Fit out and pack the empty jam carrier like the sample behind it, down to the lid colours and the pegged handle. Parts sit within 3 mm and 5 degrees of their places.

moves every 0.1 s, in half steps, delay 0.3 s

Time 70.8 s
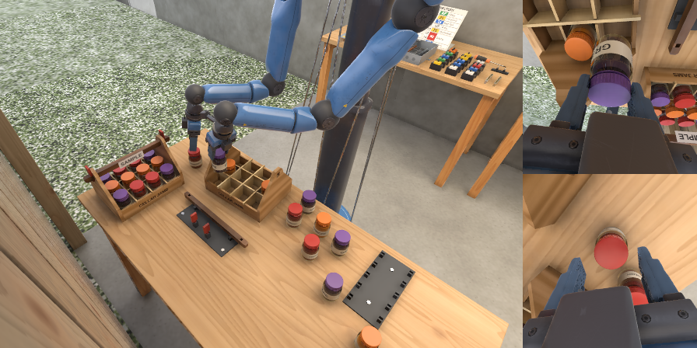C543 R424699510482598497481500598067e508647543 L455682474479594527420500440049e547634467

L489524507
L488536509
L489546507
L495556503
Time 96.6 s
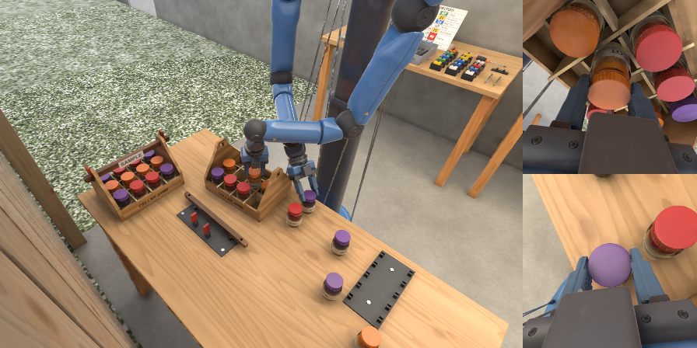C543 R541710446530577444412500452049e516647557 L489702468498598517401500488049e570644469

L502512502500500500508
hold
L500502500
L500498500
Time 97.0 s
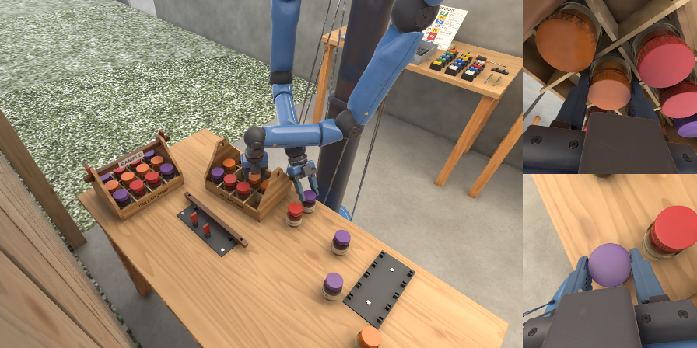C543 R541710446530577444412500452049e516647557 L489708468498598517401500488049e569644469

L500484500
L500470498
L499462496
L497458488
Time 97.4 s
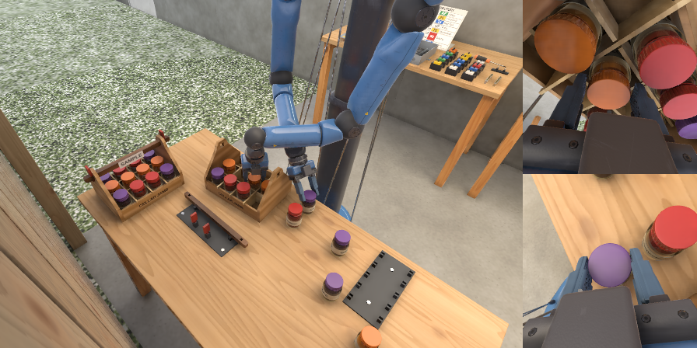C543 R541710446530577444412500452049e516647557 L489708468498598517401500488057e569644469

L494456462
L488458437498498500511
L490462420
R502500500 L496464411
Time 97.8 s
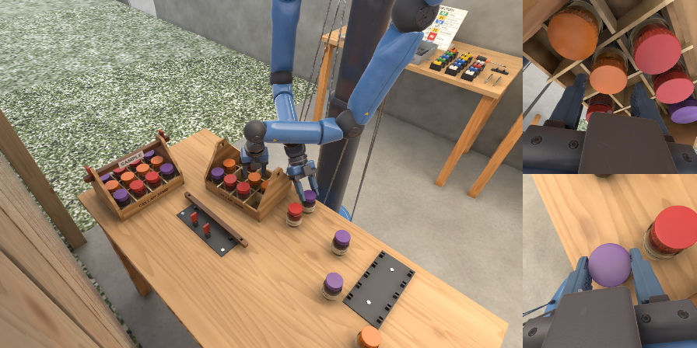C543 R541710446530577444412500452049e516647557 L489700467498598517401500488057e569644469

R502488500 L507472414498500498500
R500470502 L520482426
R498450519 L539494438498498498500
R496438538 L557506450
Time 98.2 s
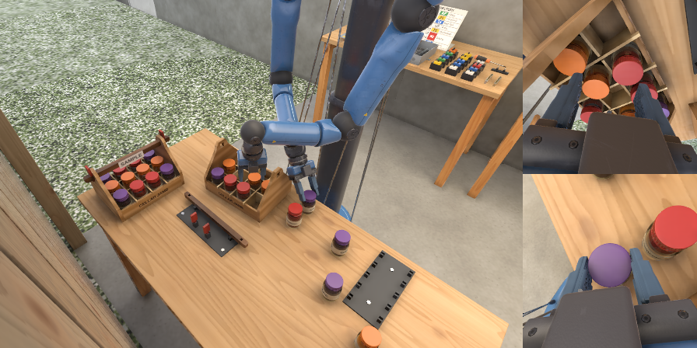C543 R541710446530577444412500452049e516647557 L487690450497599517401499487068e565642464

R492434557500498498500 L574518465498500500500
R485434571 L587526476
R479438579500498500500 L593532485498498500500
R470444576500496502500 L592534492
